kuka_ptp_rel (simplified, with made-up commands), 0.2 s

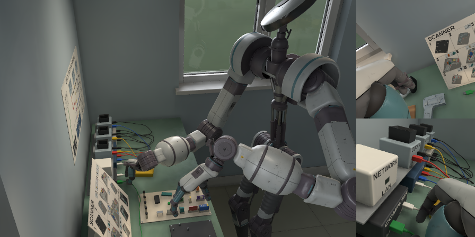R joints 24 10 -18 83 -30 -100 121, 666 -304 760, 34 -12 -93, -25 -97 3, 14, tips 24 35 133, 26 82 135, 9 56 86. L joints 42 57 -38 123 41 -81 48, 604 273 1052, 0 0 -100, -100 0 0, 119, tips 21 14 152, 30 -130 154, 6 -130 154. Torso joints 569. Base. Camera 1069 1058 1911, -40 -78 -49, -89 46 1

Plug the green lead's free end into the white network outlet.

R: PTP_REL {A1 -0.55, A2 0.02, A3 -0.02, A4 1.35, A5 -0.19, A6 -0.76, A7 -0.29}
R: GRIP(12.0)
R: SET_middle({middle_x 0.0, middle_y -0.9, middle_z 3.1})
L: PTP_REL {A1 -0.01, A2 0.02, A3 0.01, A4 0.09, A5 -0.02, A6 -0.04, A7 0.05}
